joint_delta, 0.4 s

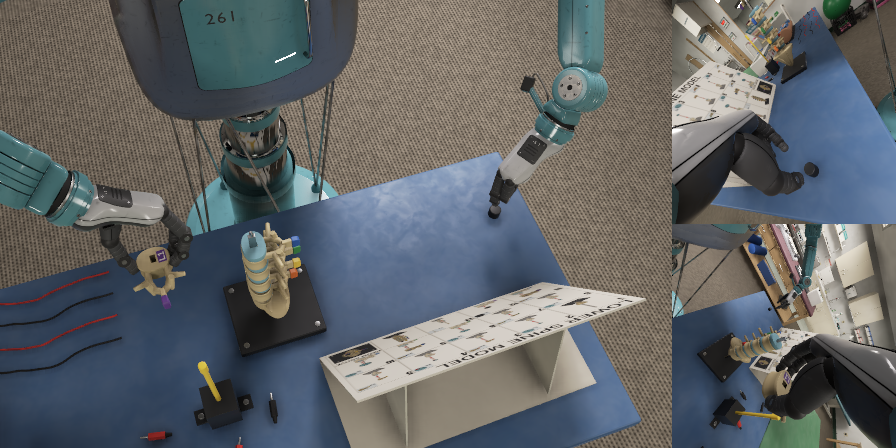R joints 115 65 -113 110 118 -47 -64, 464 -226 321, 34 1 -94, -2 100 0, 36, tips 15 22 124, 24 72 125, 6 73 125. L joints 47 75 -76 91 121 -37 -73, 396 372 79, 2 -3 -100, -49 87 -3, 23, tips 15 -20 124, 15 -73 126, 7 -43 74. Torso joints 391. Base. Camera 921 -142 1151, -45 17 -87, 32 95 1

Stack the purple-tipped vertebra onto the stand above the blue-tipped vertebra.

R466433552406632386283485t502521495i499489498m501490497 L500500500500501500499499t500500500i500500500 B500500500
